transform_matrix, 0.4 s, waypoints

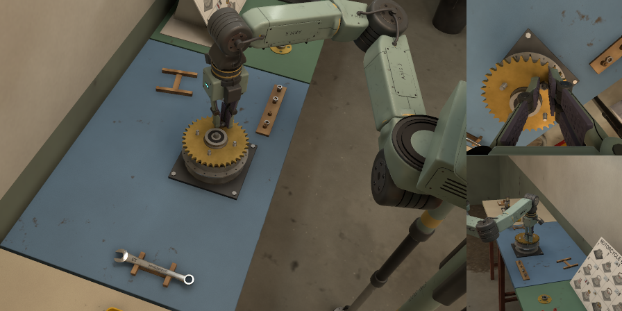R 639 -43 106, 0 0 -100, -60 -80 0, 13. Base. Camera 337 621 903, 23 -57 -79, -89 -46 8
matrix: 0.798 -0.602 0.000 0.639 -0.602 -0.798 0.001 -0.043 -0.001 -0.001 -1.000 0.106; gripper: 0.013
base: 0.000 0.000 0.000

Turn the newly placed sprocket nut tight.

matrix: 0.062 -0.998 -0.001 0.636 -0.998 -0.062 0.002 -0.044 -0.002 0.001 -1.000 0.106; gripper: 0.009
base: 0.000 0.000 0.001
